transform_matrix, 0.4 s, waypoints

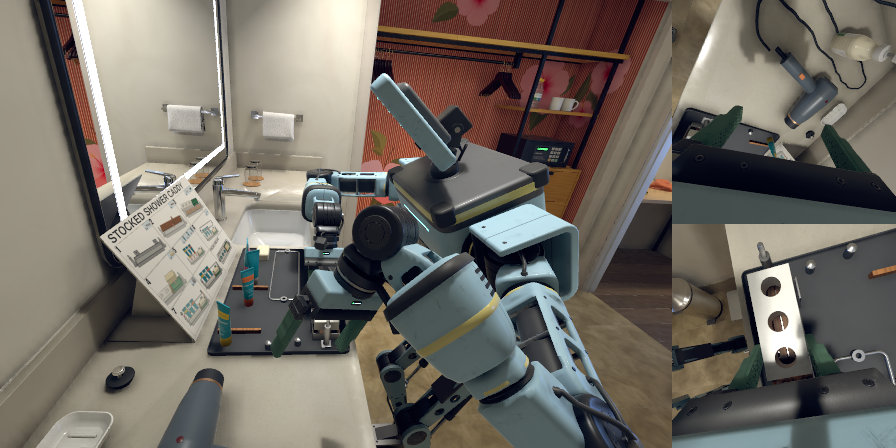R 397 40 59, 2 46 -89, 100 -6 0, 58. L 461 357 207, 41 0 -91, 85 37 38, 110. Base. Camera 509 704 567, -17 -90 -41, -99 15 8
right matrix: 0.051 0.998 0.024 0.397 0.888 -0.056 0.457 0.040 0.457 -0.002 -0.889 0.059; gripper: 0.058
left matrix: -0.337 0.848 0.409 0.461 0.929 0.370 -0.003 0.357 -0.154 0.379 -0.912 0.207; gripper: 0.110
base: 0.000 0.000 0.000

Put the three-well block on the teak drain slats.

right matrix: 0.052 0.998 0.024 0.397 0.887 -0.057 0.458 0.040 0.459 -0.002 -0.888 0.049; gripper: 0.046
